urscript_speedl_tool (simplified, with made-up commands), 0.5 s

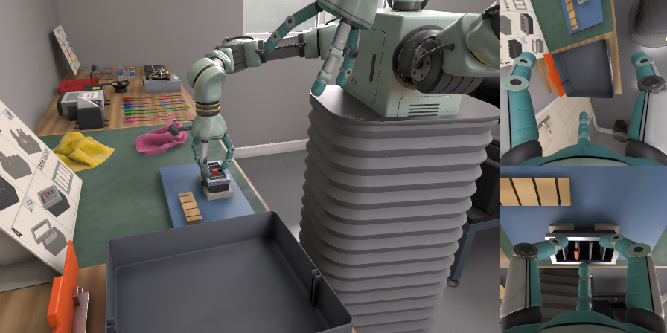R -103 431 889, 0 100 0, 20 0 98, 55, tips 0 -35 146, 31 18 146, -31 18 146. L 101 118 614, -42 90 11, 78 30 54, 142, tips 0 82 147, 71 -41 147, -71 -41 147. Base. Camera 513, 0 44 90, 100 -1 0

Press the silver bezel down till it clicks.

right: speedl(in_tool([0.000, 0.001, -0.038, 0.00, 0.00, 0.00]), a=5)
right: rq_move(156)
right: set_thumb([0.000, -0.003, 0.001])
right: set_index([0.000, 0.000, 0.000])
right: set_middle([-0.002, 0.002, 0.001])
left: speedl(in_tool([0.000, 0.001, -0.001, 0.00, 0.00, 0.00]), a=5)
left: rq_move(0)
left: set_thumb([0.000, 0.000, 0.000])
left: set_index([0.000, 0.000, 0.000])
left: set_middle([0.000, 0.000, 0.000])
set_base([0.000, 0.000, 0.000])
